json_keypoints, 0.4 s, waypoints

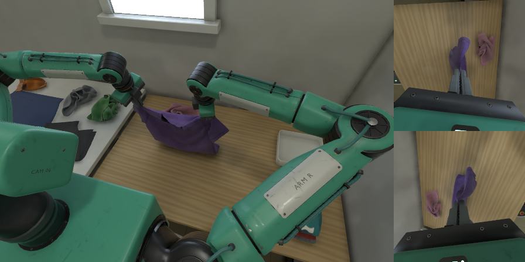R 541 -155 326, 27 0 -96, -92 -30 -26, 3. L 539 127 326, 28 0 -96, 91 -31 26, 2. Base. Camera 35 -288 871, 60 22 -77, 28 -96 -5
{"right": {"points": [507.7, -155.1, 441.0, 550.9, -152.0, 328.6, 530.2, -158.8, 322.7]}, "left": {"points": [505.9, 126.6, 441.3, 549.4, 123.1, 329.0, 528.9, 130.1, 323.1]}, "base": [0.0, 0.0, 0.000]}

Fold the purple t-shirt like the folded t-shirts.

{"right": {"points": [471.7, -155.6, 408.9, 504.4, -153.0, 293.1, 485.8, -159.3, 289.4]}, "left": {"points": [469.7, 126.8, 409.3, 502.7, 123.5, 293.6, 484.2, 130.0, 289.8]}}
